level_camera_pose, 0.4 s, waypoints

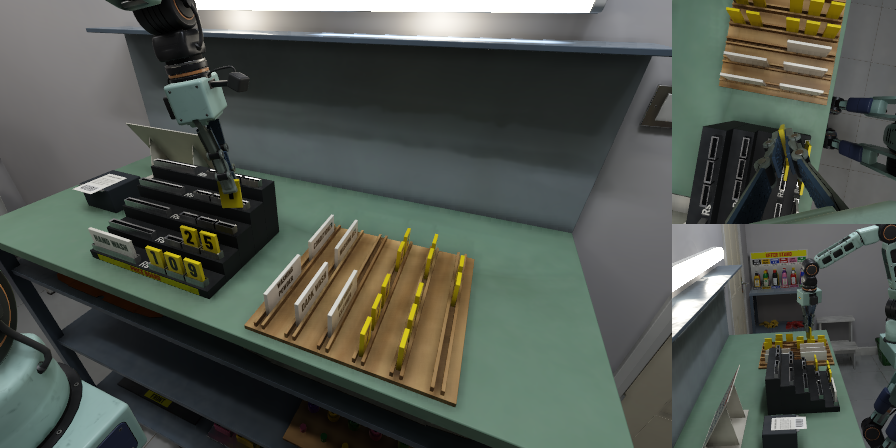R -200 274 583, 17 98 -1, 4 -2 -100, 7. Base. Camera 505, 0 53 85, 100 -1 0
R450568396517598499504498400007 B500500500

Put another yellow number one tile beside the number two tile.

R418578410515599493466499406000
